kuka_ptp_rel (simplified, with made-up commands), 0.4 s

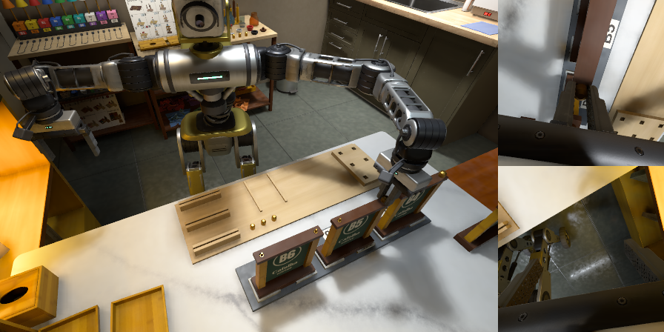R joints 107 103 -84 130 -78 110 -150, 249 -400 1032, 0 0 -100, 0 -100 0, 110. L joints 92 60 -87 75 -90 94 -60, 499 413 974, 0 0 -100, -97 -26 0, 16. Torso joints 399. Base. Camera 854 4 1512, -70 10 -71, 16 99 -1

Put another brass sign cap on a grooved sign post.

L: GRIP(31.0)
